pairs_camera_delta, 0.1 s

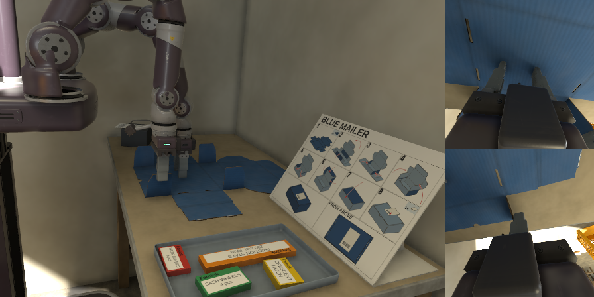R -170 77 944, -8 96 28, 36 29 -89, 0. L -147 76 1165, -7 95 29, 36 30 -88, 58. Base. Camera 1235, 8 -95 -29

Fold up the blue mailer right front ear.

R: position x=-16 y=+9 z=+46 rotation rx=+0.3 ry=-0.3 rz=+0.0 | L: position x=-2 y=+8 z=+3 rotation rx=-0.2 ry=+0.0 rz=+0.2 grip=+1 | base forward=+0 left=+0 turn_left=+0.0
